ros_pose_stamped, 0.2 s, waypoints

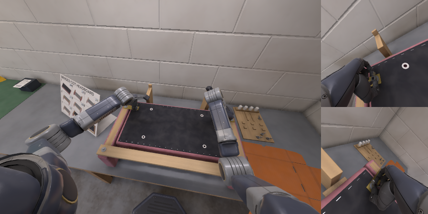R 587 -268 155, 0 1 -100, 25 -97 0, 4, tips 17 33 106, 18 59 108, 7 45 63, -10 43 56, -22 41 51. L 593 251 156, 0 -1 -100, -98 -21 0, 5, tips 18 -33 106, 18 -59 108, 7 -45 63, -11 -43 56, -22 -42 51. Base. Camera 111 14 738, 66 10 -75, 16 -99 0
right_pose: {position: {x: 0.5865, y: -0.2685, z: 0.1549}, orientation: {x: -0.992, y: -0.124, z: -0.001, w: 0.003}}
right_gripper: {position: 0.0036}
right_thumb: {thumb_x: 0.0165, thumb_y: 0.0333, thumb_z: 0.1057}
right_index: {index_x: 0.0183, index_y: 0.0588, index_z: 0.1076}
right_middle: {middle_x: 0.0065, middle_y: 0.0451, middle_z: 0.0628}
right_ring: {ring_x: -0.0099, ring_y: 0.0430, ring_z: 0.0556}
right_little: {little_x: -0.0216, little_y: 0.0413, little_z: 0.0512}
left_pose: {position: {x: 0.5931, y: 0.2509, z: 0.1556}, orientation: {x: 0.778, y: -0.628, z: 0.002, w: 0.002}}
left_gripper: {position: 0.0045}
left_thumb: {thumb_x: 0.0181, thumb_y: -0.0327, thumb_z: 0.1064}
left_index: {index_x: 0.0182, index_y: -0.0594, index_z: 0.1079}
left_middle: {middle_x: 0.0065, middle_y: -0.0450, middle_z: 0.0627}
left_ring: {ring_x: -0.0105, ring_y: -0.0430, ring_z: 0.0561}
left_little: {little_x: -0.0224, little_y: -0.0416, little_z: 0.0508}
base: {forward: 0.0000, left: 0.0000, turn_left: 0.000}

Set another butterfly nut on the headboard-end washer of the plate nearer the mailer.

right_pose: {position: {x: 0.5872, y: -0.2685, z: 0.1583}, orientation: {x: -0.999, y: -0.047, z: 0.004, w: 0.002}}
right_gripper: {position: 0.0000}
right_thumb: {thumb_x: 0.0174, thumb_y: 0.0361, thumb_z: 0.1040}
right_index: {index_x: 0.0190, index_y: 0.0536, index_z: 0.1055}
right_middle: {middle_x: 0.0065, middle_y: 0.0451, middle_z: 0.0627}
right_ring: {ring_x: -0.0101, ring_y: 0.0425, ring_z: 0.0559}
right_little: {little_x: -0.0213, little_y: 0.0413, little_z: 0.0513}
left_pose: {position: {x: 0.5940, y: 0.2514, z: 0.1584}, orientation: {x: 0.730, y: -0.684, z: 0.005, w: 0.000}}
left_gripper: {position: 0.0004}
left_thumb: {thumb_x: 0.0181, thumb_y: -0.0364, thumb_z: 0.1049}
left_index: {index_x: 0.0192, index_y: -0.0539, index_z: 0.1055}
left_ring: {ring_x: -0.0107, ring_y: -0.0431, ring_z: 0.0560}
left_little: {little_x: -0.0221, little_y: -0.0417, little_z: 0.0506}
